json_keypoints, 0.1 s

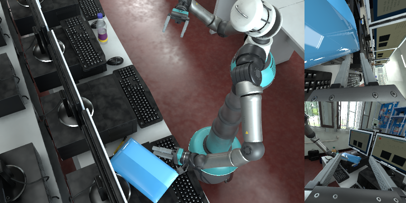R 401 -55 1241, -5 100 -7, 100 5 4, 80. L 305 431 934, 97 0 -23, 22 -14 97, 26. Camera 120 1099 2374, 17 -54 -83, -94 -34 3
{"right": {"points": [406.1, -174.2, 1249.8, 350.6, -57.0, 1239.7, 450.4, -52.1, 1243.2]}, "left": {"points": [188.5, 431.2, 961.5, 310.5, 427.5, 956.5, 300.3, 433.8, 912.1]}}

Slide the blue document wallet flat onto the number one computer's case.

{"right": {"points": [406.2, -173.7, 1249.8, 350.7, -56.5, 1239.6, 450.5, -51.6, 1243.2]}, "left": {"points": [173.5, 437.6, 960.9, 295.6, 440.2, 956.5, 285.2, 446.3, 912.2]}}
